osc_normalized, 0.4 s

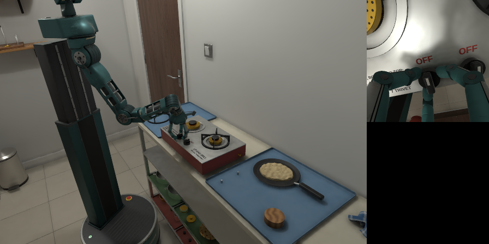R 445 190 101, 1 1 -100, 29 -96 -1, 27, tips 0 -20 151, 20 12 151, -20 12 151. Base. Camera 1087 -795 789, -47 76 -46, 87 50 -7

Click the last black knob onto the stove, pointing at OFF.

[0.003, 0.000, -0.030, 0.000, 0.000, 0.000, 0.83, 0.000, 0.000, 0.000, 0.000, 0.000, 0.000, 0.000, 0.000, 0.000, 0.000, 0.000, 0.000]
